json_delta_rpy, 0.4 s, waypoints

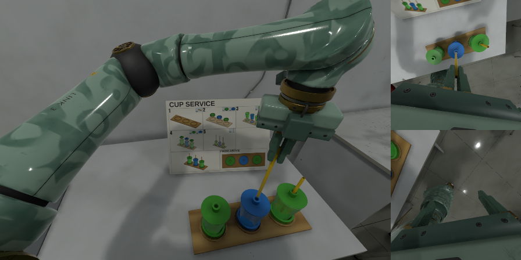R 324 -336 235, 0 -1 -100, -4 -100 1, 102. L 460 -7 303, -1 0 -100, 13 -99 0, 7. Base. Head 27 37. Camera 183 39 539, 71 36 -60, 46 -89 0

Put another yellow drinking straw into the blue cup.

{"right": {"position": {"x": 0.0, "y": 0.2, "z": 0.1}}, "left": {"position": {"x": 2.1, "y": -0.1, "z": -76.5}}, "base": {"forward": 0.1, "left": -0.1, "turn_left": 0.0}}
